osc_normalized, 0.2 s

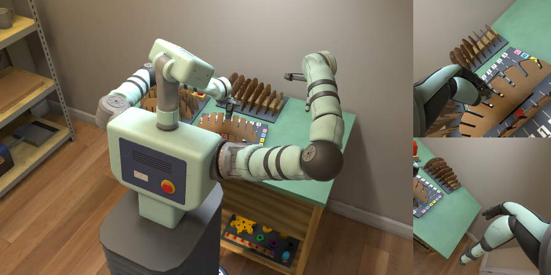R 336 -354 473, 0 0 -100, 100 0 0, 81, tips 13 -10 103, 18 89 104, 3 90 105. L 513 -2 160, -11 -4 -99, -99 -12 11, 1, tips 13 -35 104, 17 -49 105, 2 -48 105. Base. Camera -682 -498 1190, 66 34 -67, 45 -89 0

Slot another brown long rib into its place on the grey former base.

[0.000, 0.002, 0.000, 0.000, 0.000, 0.000, -1.00, 0.000, 0.000, 0.000, 0.000, 0.000, 0.000, 0.000, 0.000, 0.000, -0.005, 0.000, -0.101, 0.000, 0.000, 0.000, 1.00, 0.000, 0.000, 0.000, 0.000, 0.000, 0.000, 0.000, 0.000, 0.000, 0.000, 0.000, 0.000]
